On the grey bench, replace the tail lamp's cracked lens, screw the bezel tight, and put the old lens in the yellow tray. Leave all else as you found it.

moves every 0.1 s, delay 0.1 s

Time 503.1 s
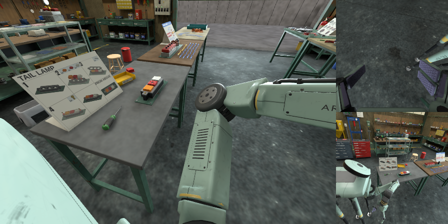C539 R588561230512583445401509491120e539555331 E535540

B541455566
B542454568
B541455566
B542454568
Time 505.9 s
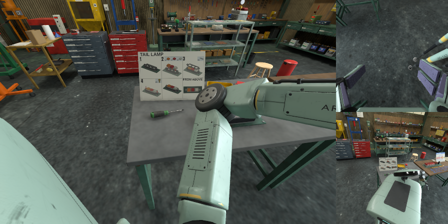C539 R588561230512583445401509491120e539555331 E535540

B509489516
B507492512
B505494509
B503496505
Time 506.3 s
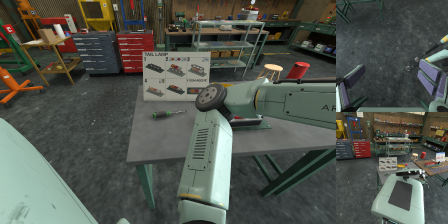C539 R588561230512583445401509491120e539555331 E535540

hold
hold
hold
hold
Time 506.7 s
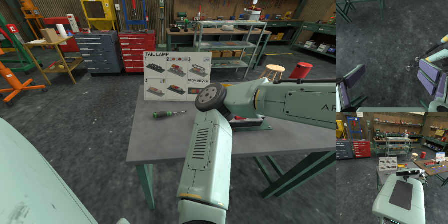C539 R588561230512583445401509491120e539555331 E535540

hold
B500499501
B501496504
B503491509
B506486515
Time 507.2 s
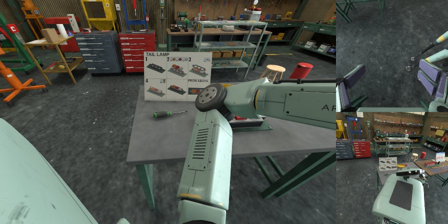C539 R588561230512583445401509491120e539555331 E535540

B508481520
B509477524
B510473528
B511470532
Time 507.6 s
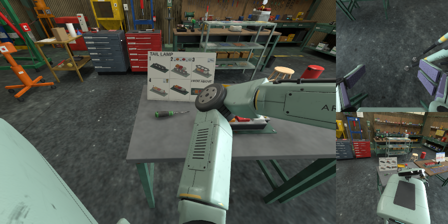C539 R588561230512583445401509491120e539555331 E535540

B513466536
B515464538
B517460542
B517459544
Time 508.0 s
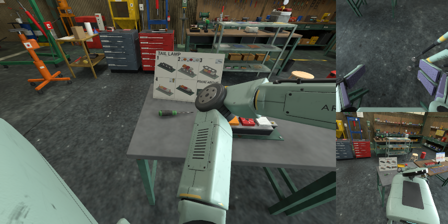C539 R588561230512583445401509491120e539555331 E535540

B517457546
B518456547
B518455547
B518455547
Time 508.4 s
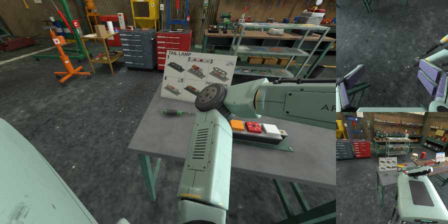C539 R588561230512583445401509491120e539555331 E535540

B518456547
B518457547
B517459544
B516460542
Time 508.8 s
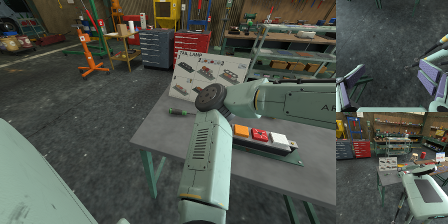C539 R588561230512583445401509491120e539555331 E535540

B515462539
B514465537
B512470532
B510474529
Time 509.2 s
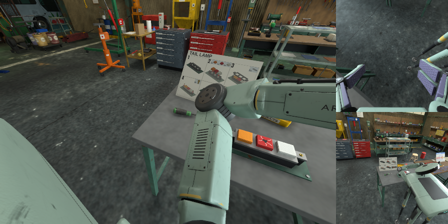C539 R588562230512583445401509491120e539555331 E535540

B509476525
B507481520
B506485515
B504490511
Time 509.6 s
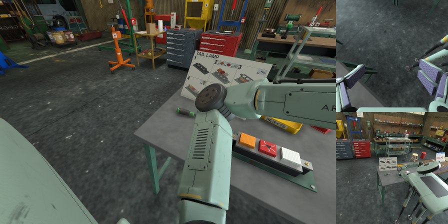C539 R588562230512583445401509491120e539555331 E535540

B502495505
hold
hold
hold
